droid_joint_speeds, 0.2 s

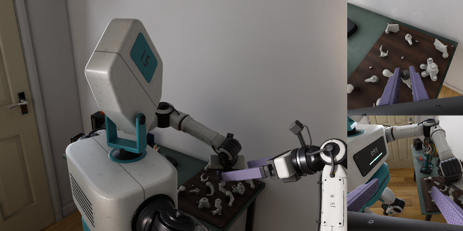R joints 67 58 -30 104 -37 96 -34, 335 -161 1072, -28 83 -48, 96 22 -18, 128. L joints 99 10 -105 87 -107 100 129, 542 115 825, 35 46 -82, 80 -60 1, 21. Torso joints 227. Camera -231 -671 1533, 52 77 -37, 83 -56 -1

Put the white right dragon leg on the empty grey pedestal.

[0.00, 0.00, 0.00, 0.00, 0.00, 0.00, 0.00, 0.00, 0.13, 0.07, 0.08, 0.08, 0.08, 0.08, -0.09, 1.00, 0.000]
